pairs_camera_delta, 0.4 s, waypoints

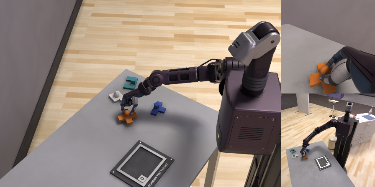R -59 81 1694, -20 96 18, -93 -24 27, 11, tips 12 22 104, 13 54 105, 5 37 54, -8 34 49, -18 34 44. Base. Camera 1282, -1 -72 -69

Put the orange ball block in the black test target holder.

position x=+19 y=+45 z=-82 rotation rx=+0.0 ry=-8.1 rz=-7.8 grip=-11 thumb thumb_x=+1 thumb_y=+11 thumb_z=-3 index index_x=+2 index_y=-12 index_z=-4 middle middle_x=+0 middle_y=+1 middle_z=-2 ring ring_x=+0 ring_y=+1 ring_z=-1 little little_x=+0 little_y=+0 little_z=-1 | base forward=+1 left=+0 turn_left=+0.0
